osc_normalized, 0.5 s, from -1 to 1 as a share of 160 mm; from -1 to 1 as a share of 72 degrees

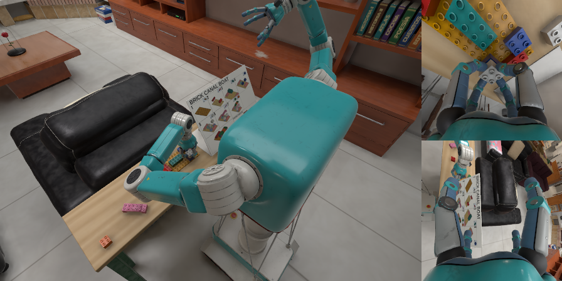R 355 -307 504, 48 69 -54, 82 -58 0, 126, tips 0 -73 123, 72 0 123, 0 72 123, -72 0 123. L 397 63 48, 0 -9 -100, 100 -6 1, 25, tips 0 18 122, 19 0 122, 0 -20 122, -19 0 122. Base. Camera -119 489 858, 45 -50 -74, -76 -65 -2

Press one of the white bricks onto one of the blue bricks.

[0.000, 0.000, 0.000, 0.000, 0.000, 0.000, -1.00, 0.000, 0.000, 0.000, 0.000, 0.000, 0.000, 0.000, 0.000, 0.000, 0.000, 0.000, 0.000, 0.003, -0.001, -0.021, 0.000, 0.000, 0.000, 0.84, 0.000, 0.000, 0.000, 0.000, 0.000, 0.000, 0.000, 0.000, 0.000, 0.000, 0.000, 0.000, 0.000, 0.000, 0.000]
